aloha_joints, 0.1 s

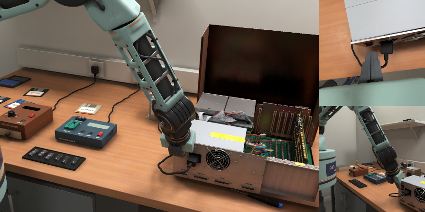R joints 34 64 12 90 46 26 64, 640 -176 97, 35 35 -87, 71 -71 0, 0. Torso joints 296. Camera 183 -870 646, 43 80 -42, 89 -46 4
[0.594, 1.112, 0.202, 1.562, 0.802, 0.452, 1.111, 0.00, 0.296]

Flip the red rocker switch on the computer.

[0.561, 1.119, 0.195, 1.541, 0.805, 0.452, 1.139, 0.00, 0.296]
